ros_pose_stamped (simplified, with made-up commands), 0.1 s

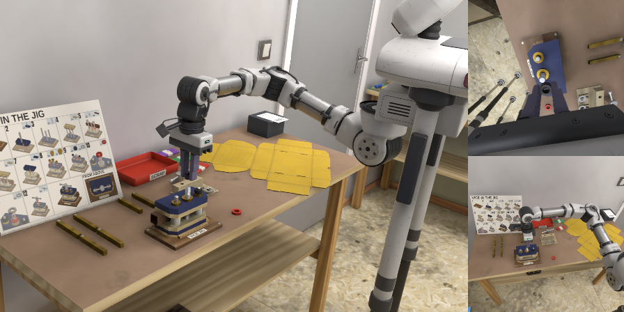R 634 324 987, 0 0 -100, 98 -17 0, 20. Base. Camera -56 1377 1547, 44 -82 -37, -86 -50 9
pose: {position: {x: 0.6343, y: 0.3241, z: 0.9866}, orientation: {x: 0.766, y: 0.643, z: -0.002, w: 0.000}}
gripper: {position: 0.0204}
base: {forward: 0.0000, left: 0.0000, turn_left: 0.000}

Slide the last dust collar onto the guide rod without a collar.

pose: {position: {x: 0.6361, y: 0.3629, z: 0.9791}, orientation: {x: 0.766, y: 0.643, z: 0.001, w: 0.000}}
gripper: {position: 0.0004}
